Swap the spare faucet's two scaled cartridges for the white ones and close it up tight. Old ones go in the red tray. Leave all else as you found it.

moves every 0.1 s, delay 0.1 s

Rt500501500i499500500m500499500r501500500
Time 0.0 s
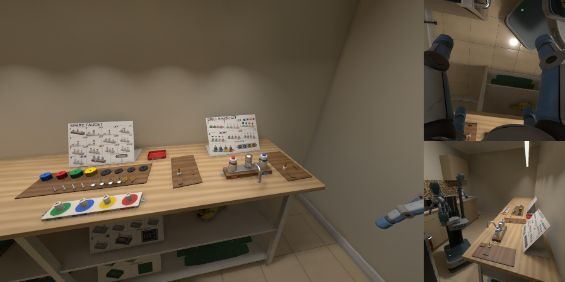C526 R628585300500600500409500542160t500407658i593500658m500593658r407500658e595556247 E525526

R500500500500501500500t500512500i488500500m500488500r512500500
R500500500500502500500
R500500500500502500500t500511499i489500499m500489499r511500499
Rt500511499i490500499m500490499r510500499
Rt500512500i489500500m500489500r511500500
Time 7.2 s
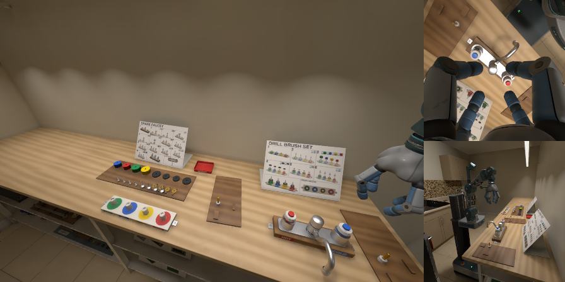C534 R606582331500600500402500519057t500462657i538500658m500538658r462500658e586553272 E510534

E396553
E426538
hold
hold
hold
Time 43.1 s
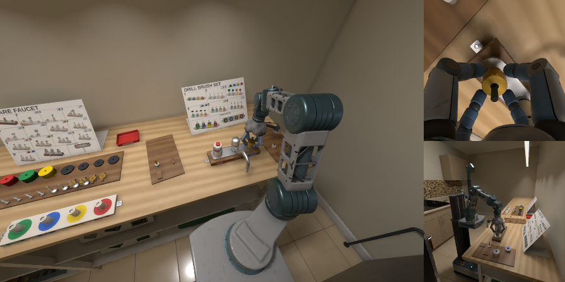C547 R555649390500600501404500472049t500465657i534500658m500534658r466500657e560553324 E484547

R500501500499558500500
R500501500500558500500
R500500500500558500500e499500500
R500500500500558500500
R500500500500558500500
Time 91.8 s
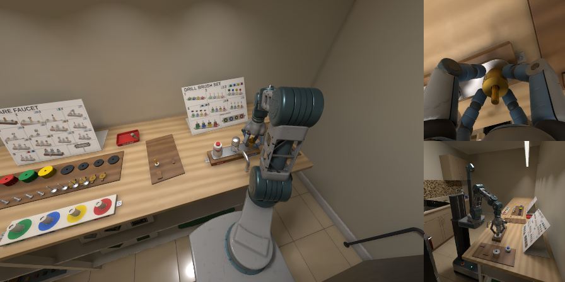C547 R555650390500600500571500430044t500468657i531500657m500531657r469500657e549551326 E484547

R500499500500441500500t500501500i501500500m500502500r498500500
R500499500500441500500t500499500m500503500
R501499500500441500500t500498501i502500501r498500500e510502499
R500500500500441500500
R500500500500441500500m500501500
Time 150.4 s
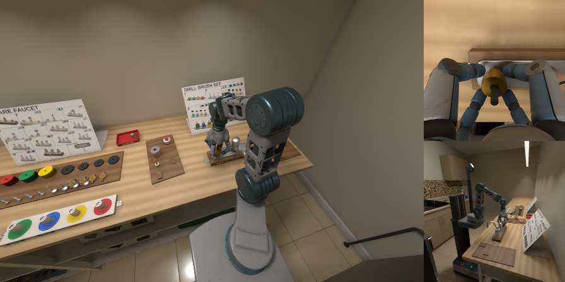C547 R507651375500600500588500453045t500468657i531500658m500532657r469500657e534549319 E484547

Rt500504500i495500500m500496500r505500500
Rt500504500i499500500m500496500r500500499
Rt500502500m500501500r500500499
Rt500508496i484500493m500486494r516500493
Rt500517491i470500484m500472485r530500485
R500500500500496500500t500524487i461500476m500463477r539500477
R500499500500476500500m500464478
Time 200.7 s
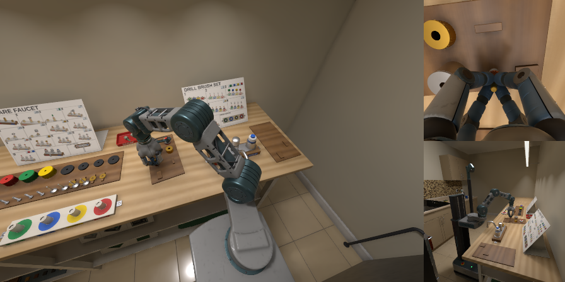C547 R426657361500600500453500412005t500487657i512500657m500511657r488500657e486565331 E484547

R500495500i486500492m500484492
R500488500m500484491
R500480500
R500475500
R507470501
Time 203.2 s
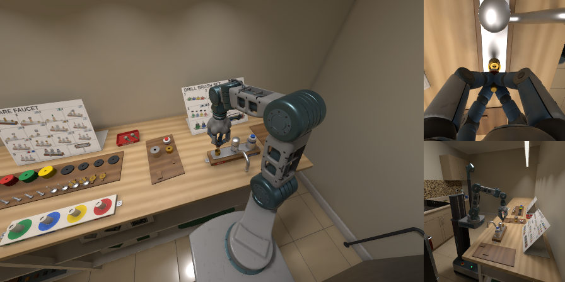C547 R508634375500600500453500412004t500487657i512500657m500511657r488500657e545549317 E484547

hold
R500506499
R500512499
R500515499
R500514500
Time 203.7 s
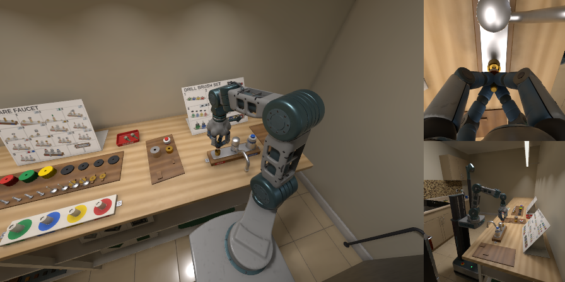C547 R507637375500600500453500412004t500487657i512500657m500511657r488500657e544549317 E484547

R500512500
R501510500
R500509500
R500508500
R500506500
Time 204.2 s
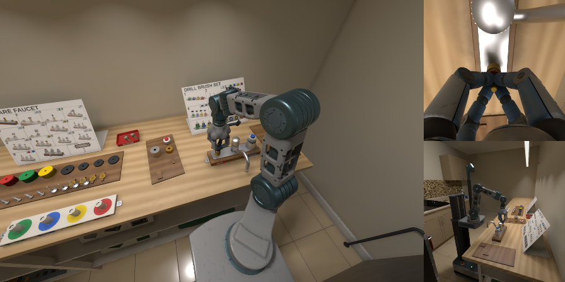C547 R507643375500600500453500412004t500487657i512500657m500511657r488500657e543550319 E484547

hold
Rt500510494i488500493r512500493
hold
Rt500508496i491500495m500487492r509500495
R500501499500502500500t500503499i497500499m500495498r503500499
R500501500500503500500t500499500i501500500m500501500r499500500
R500501500500503500500t500497500i503500500m500503500r497500500
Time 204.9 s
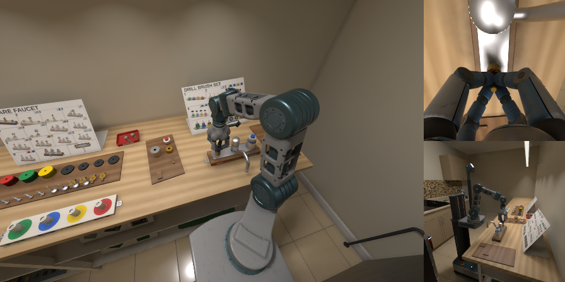C547 R507644375500600500451500413005t500487657i512500657m500511658r487500657e543550319 E484547

R500500500500503500500t500495500i505500500m500505500r495500500
R500497500t500483500i518500500m500519499r482500500
R501491500t500479500i522500500m500523500r479500500
R500482500500498500500t500484500i517500500m500518500
R498476500499495500500t500493500
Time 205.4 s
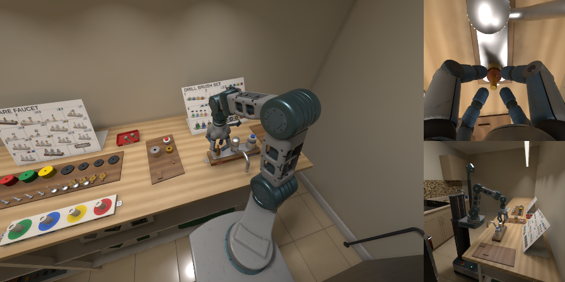C547 R508642375500600500449500414043t500468657i530500657m500530657r469500657e544550318 E484547

R485477502r497500500
R471482505500498500500
R456488508
R449493509
R446498509
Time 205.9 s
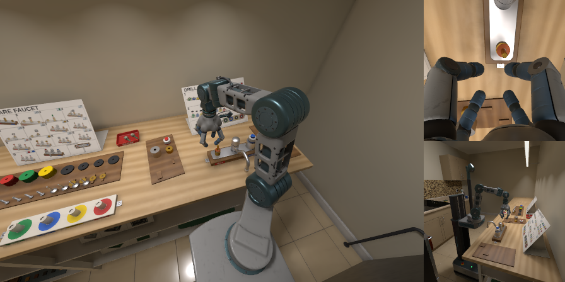C547 R494632377500600500453500412052t500464657i536500657m500536658r464500657e539550320 E484547

R445501509
R446503509
R446506510e461514521
R447508510e461516520
R447511509
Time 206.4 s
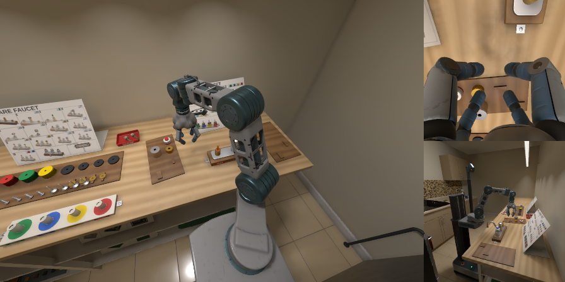C547 R465633382500600500453500412052t500464657i536500657m500536658r464500657e518555332 E484547

R448515509
R450520508
R458527507
R468531506
R482526504
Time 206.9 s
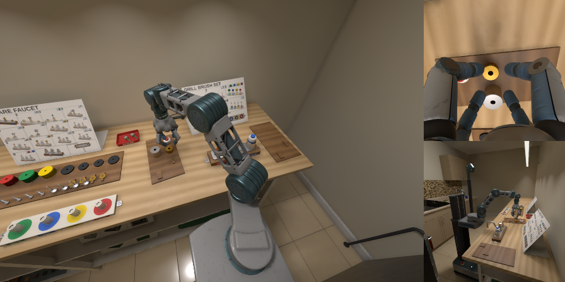C547 R440644386500600499453500412052t500464657i536500657m500536658r464500657e496565340 E484547

R493516502
R499507500
hold
R501500500500500500500
hold
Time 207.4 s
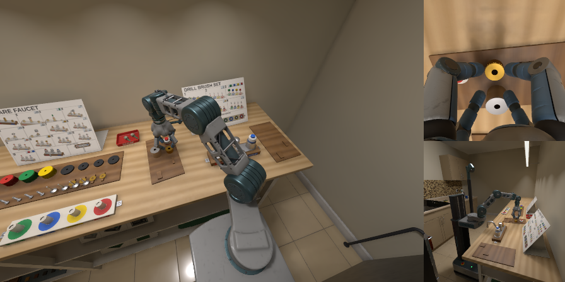C547 R437650387500600500453500412052t500464657i536500657m500536658r464500657e491568342 E484547

hold
R500514500
R500528500
R500533500
R500527500
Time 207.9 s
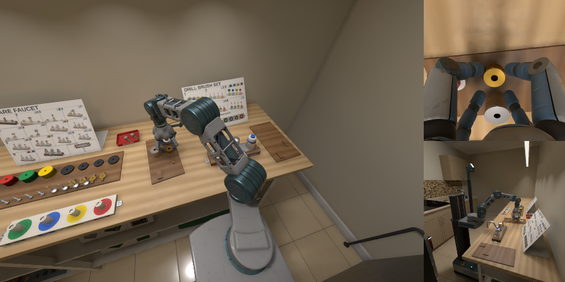C547 R437657387500600500453500412052t500464657i536500657m500536658r464500657e491570343 E484547

R500515499
R500505500
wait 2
R500500500
Rt500505500i495500500m500495500r504500500
hold
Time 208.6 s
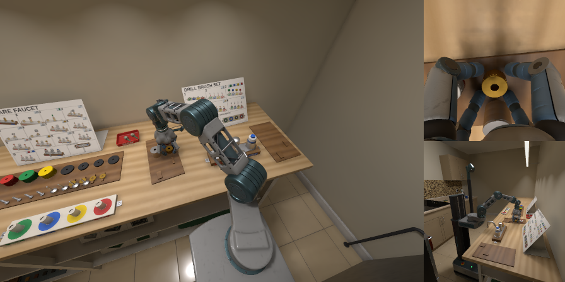C547 R437663387500600500453500412052t500464657i535500657m500536658r464500657e489572344 E484547

Ri495500500m500495500
Rt500505500i495500500m500495500r504500500
Ri495500500m500495500r504500500
Rt500505500i495500500m500495500
Rt500499500i500500499m500499500r504500501
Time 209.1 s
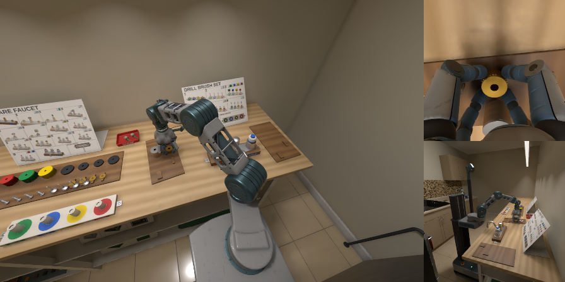C547 R437663387500600500453500412038t500471657i529500658m500529658r470500657e489572344 E484547

Rt500499500i501500500r504500501
Rt500502499i497500499m500497499r501500500
Rt500512495i482500493m500482492r514500493
Rt500519491i471500486m500472485r525500486
Rt500519492i472500486m500471485r526500486
R500498500t500518492i472500485r526500486
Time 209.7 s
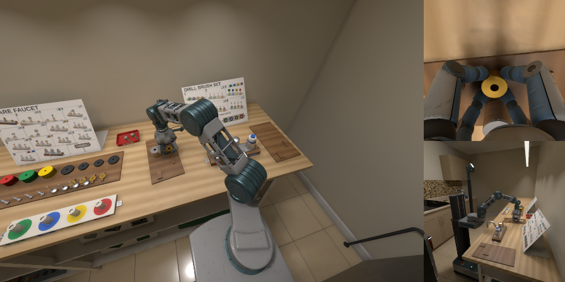C547 R437663387500600500453500412034t500474656i527500657m500526657r474500657e489572344 E484547

R500490500t500518492i471500485m500471485r526500486
R500480500t500519491i471500484m500470484r527500485
R500471500i470500483
R502466500t500521490i468500482m500468482r529500483
R510459498500496500500t500523489i465500479m500464479r533500481
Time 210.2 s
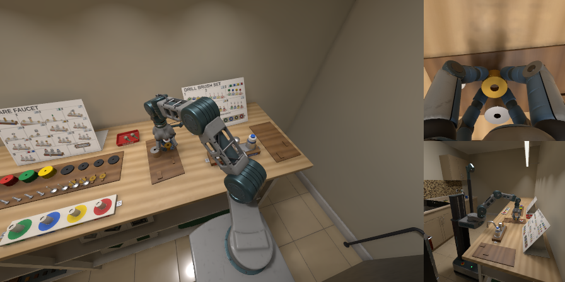C547 R437654387500600500453500412033t500474656i526500657m500526657r474500657e491570343 E484547

R521455496500491500500t500524487i463500477m500463477r534500479
R535459494500489500500
R545468493500489499500
R551477492499489499500t500524488
R554482490499489499500
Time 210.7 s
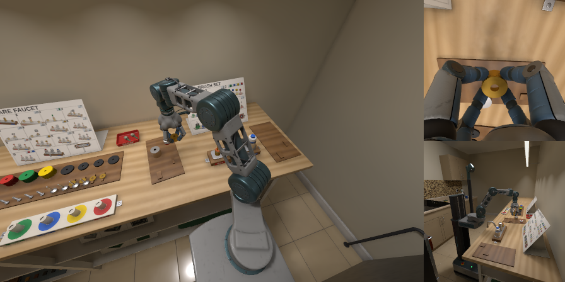C547 R453634384500600501468501405033t500474656i526500657m500526657r474500657e504560337 E484547

R555487490499489500500
R556491490500489500500
R557494491499489499500
R557496491499489499500
R556500491499490499500e541495481
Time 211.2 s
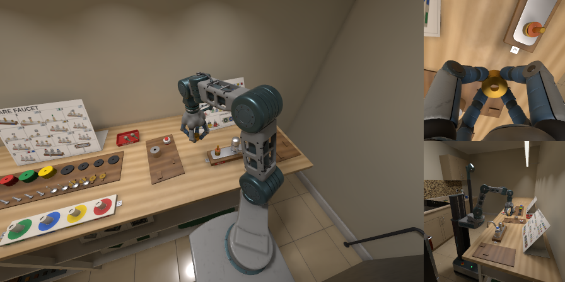C547 R482629379500600500487500401033t500474656i526500657m500526657r474500657e527552327 E484547

R555503490500490500500
R550509491500490500500
R539515493499492499500
R522523497499495499500
R508526499
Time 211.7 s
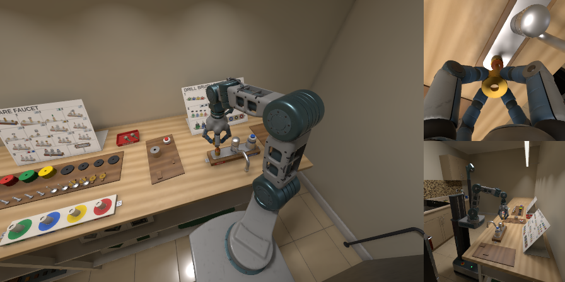C547 R507634375500600500504500400033t500474656i526500657m500526657r474500657e545550317 E484547

R500518500
hold
R500500500
Ri462501476m499463477r534501480
Ri462501476m499463477r534501480
R500502500i462501476m499463477r534501480
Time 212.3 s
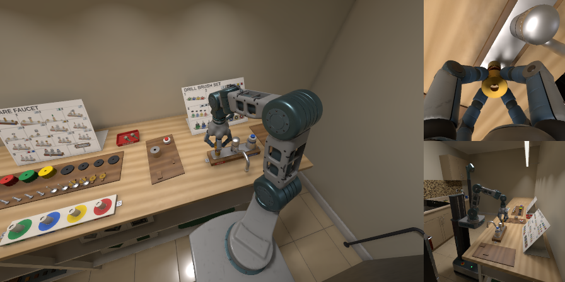C547 R507640375500600500505500400033t500474656i526500657m500526657r474500657e545550319 E484547

R500505500i462501476m499462477r534501480
R500508500i462501476m499462477r534501480
R500508500i462501476m499462477r534501480
Ri462501476m499463477r534501480
Ri462501476m499463477r533501480
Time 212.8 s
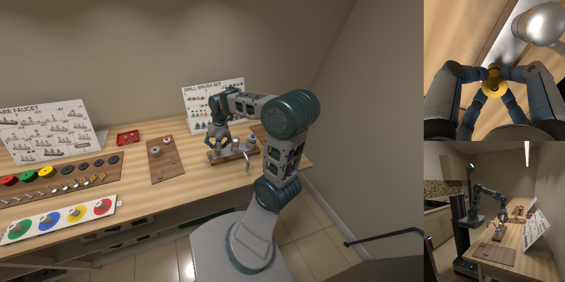C547 R507643375500600500505500400033t500474656i526500657m500526657r474500657e544550320 E484547

Ri462501476m498462477r533501480
Ri462501476m498462477r533501480
R500501500i462501476m498462477r533501480
R500508500i462501475m498462476r533501480
R500514501i462501475m498462476r533501480
R500513501i462501475m498462476r533501480
R500509500i462501475m498462476r533501480
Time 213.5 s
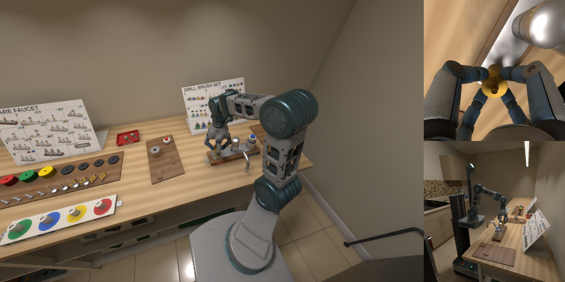C547 R507646375500600500505500400033t500474656i526500657m500526657r474500657e543551321 E484547

R500506499i462501475m498462476r533501480
R500505500i462501475m498462476r533501480
R500503500i462501475m498462476r533501480
Ri462501475m498462476r533501480
Ri462501476m498462477r533501481
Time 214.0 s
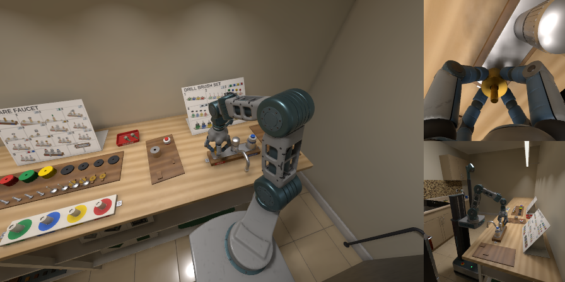C547 R507650375500600500505500400033t500474656i526500657m500526657r474500657e543551322 E484547

Ri462501476m498462477r533501481
R500500500501504500500i462501475m498462476r533501480
R500500500501525500500i462501475m498462476r533501480
R500500500500547501500i462501475m498462476r533501480
R500500500500558501500i462501476m498462477r533501481
R500500500500561500500i462501476m498462477r533501481
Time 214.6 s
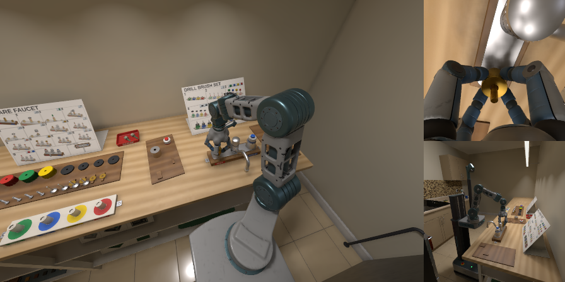C547 R507650375500600500471500404033t500474656i526500657m500526657r474500657e542551322 E484547

R500500500500561500500i462501475m497462476r533501480
R500500500500561500500i462501475m497462476r533501480
R500500500500561500500i462501475m497462476r533501480
R500500500500561500500i462501475m497462476r533501480
R500500500500560500500i462501475m497462476r533501480
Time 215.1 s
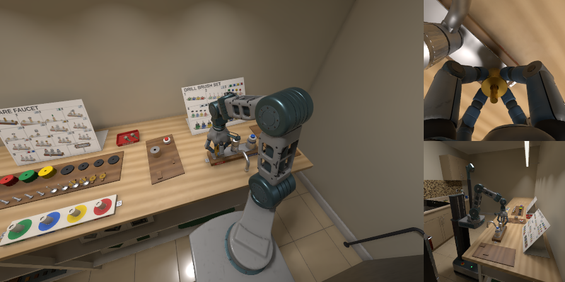C547 R507650375500600500401500484033t500474656i526500657m500526657r474500657e541550321 E484547

R500500500500560500500i462501475m497462476r533501480e499500500
R500500500500561500500i462501475m497462476r533501480
R500500500500561500500i462501475m497462476r533501480
R500500500500561500500i462501475m497462476r533501480
R500500500500561500500i462501475m497462476r533501480
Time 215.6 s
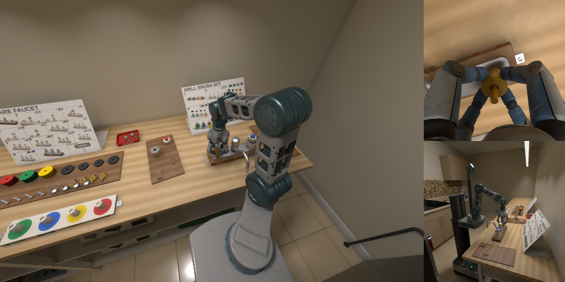C547 R507650375500600500441500581033t500474656i526500657m500526657r474500657e540550321 E484547

R500500500500561500500i462501475m497462476r533501480
R500500500500561500500i462501475m497462476r533501481
R500500500500560500500i462501476m497462476r533501481
R500500500500560500500i462501475m497462476r533501481e496500500
R500500500500561500500i462501476m497462476r533501481
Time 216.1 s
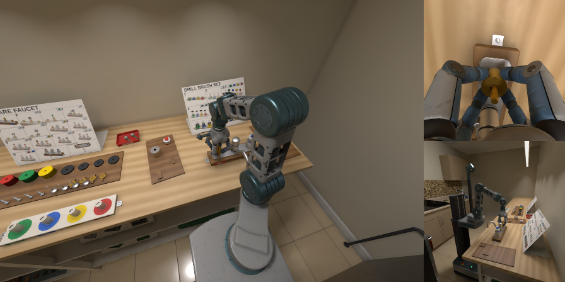C547 R507650375500600501546500589033t500474656i526500657m500526657r474500657e537549319 E484547

R500500500500561500500i462501476m497462476r533501481
R500500500500561500500i462501476m497462476r533501481
R500500500500561501500i462501476m497462476r533501481
R500500500500561501500i462501476m497462476r533501481
R500500500500556500500i462501476m497462476r533501481
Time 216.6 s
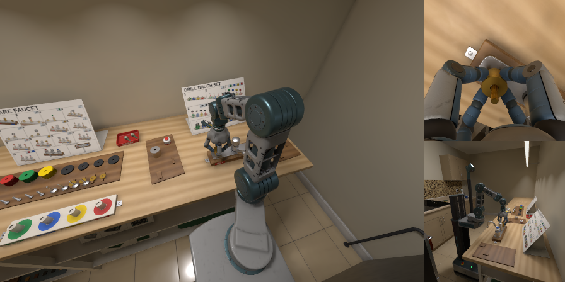C547 R507650375500600500600500498033t500474656i526500657m500526657r474500657e533548318 E484547

R500500500500536500500t499523488i462501475m497462475r533501480
Rt499523488i462501475m497462475r533502480
R500500500500502500500i462501476m497462476r533502481
Ri462501476m497462476r533502481
Rt500518492i470501483m497470484r526501487
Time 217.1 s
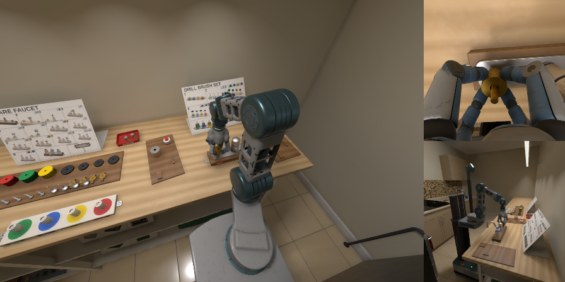C547 R507650375500600500584500446033t500474656i526500657m500526657r474500657e531548317 E484547

R500500500500499500500t500506498i489500496m499489496r509500497
R500500500500497500500t500499500i501500500m500501500r499500500
R500501500500496501500t500497500i503500500m500503500r497500500
R500501500500493501500t500495500i504500500m500505500r495500500
R500500500500474500500e507501503
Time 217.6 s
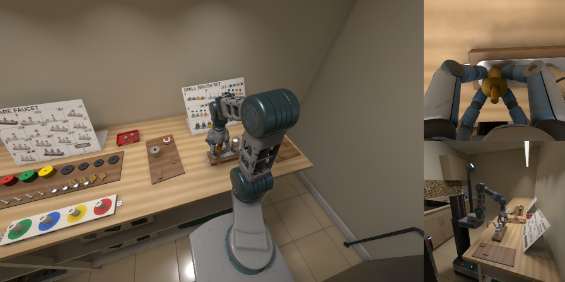C547 R507650375500600500587500450039t500471657i529500657m500529657r471500657e531548317 E484547

R500499500500454500500t500498500i503500500m500503500
R501499500500443500500t500499500i503500500m500502500r498500500
R500499500500441500500t500499500m500502500
R500499500500441500500t500498501i502500500
R500499500500442500500r499500500
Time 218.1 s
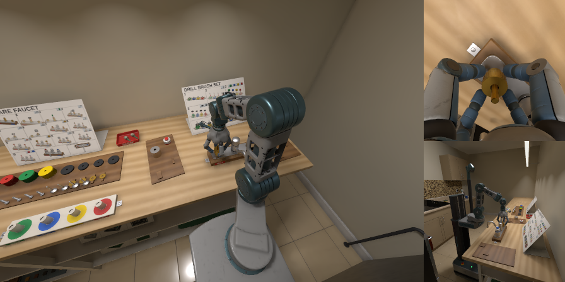C547 R507650375500600500594500535046t500468657i533500657m500533658r467500657e535549319 E484547

R500500500500441500500
R500500500500441500500
R500500500500441500500
R500500500500442500500
R500500500500441500500
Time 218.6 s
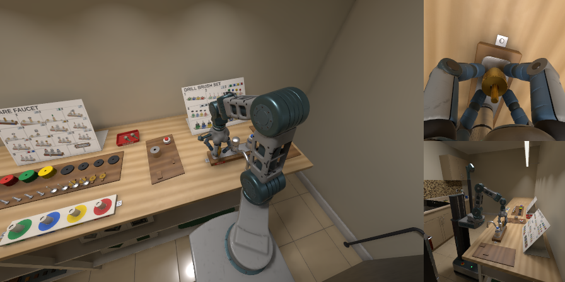C547 R507650375500600500513500599048t500466658i534500657m500534658r466500657e537549320 E484547

R500500500500441500500
R500500500500441500500
R500500500500442500500
R500500500500442500500
R500500500500441500500
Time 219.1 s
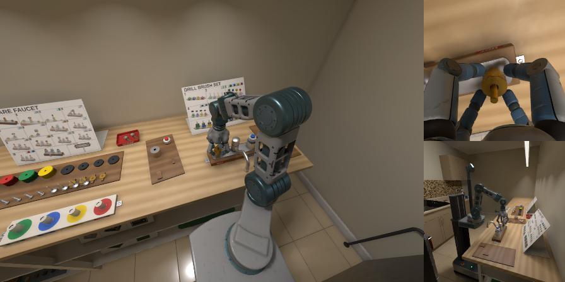C547 R507650375500600500419500559048t500466658i534500657m500534658r466500657e540549321 E484547

R500500500501441499500
R500500500501441500500
R500500500500441500500
R500500500500441500500
R500500500500442500500
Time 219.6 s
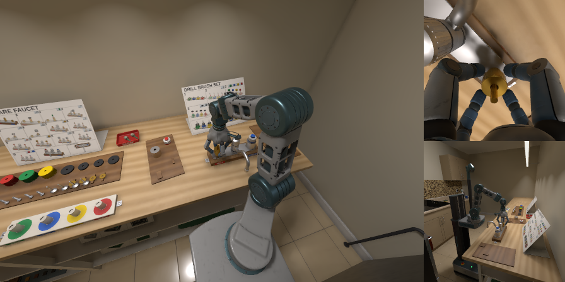C547 R507650375500600500415500447048t500466658i534500657m500534658r466500657e541550321 E484547

R500499500500442500500
R500499500501441500500
R500500500501445500500
R500500500500465500500
R500500500500487500500
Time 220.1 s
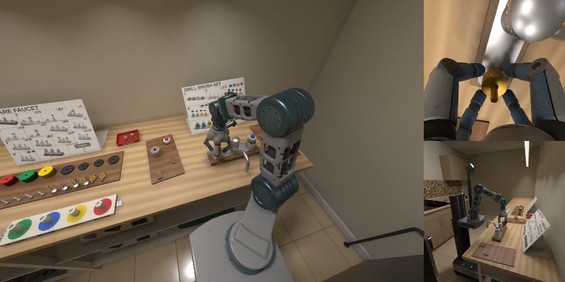C547 R507650375500600500489500401048t500466658i534500657m500534658r466500657e542551321 E484547

hold
hold
R500500500500502500500t500506500i495500500m500495500r505500500
R500500500500503500500
R500500500500503500500t500506500i495500500m500495500
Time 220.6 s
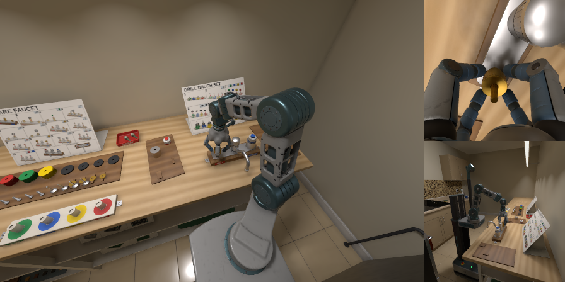C547 R507650375500600500492500400043t500469658i532500657m500532658r468500657e542551321 E484547

R500500500500504500500t500506500i495500500m500495500r505500500
R500500500500504500500t500501500i495500500m500495500r505500500
R500500500500507500500t500502499i499500500m500498500r501500500
R500501500500526500500t500512495i485500493m500484493r514500494e502502501
R500501500500546500500t500521489i471500484m500471484r528500485
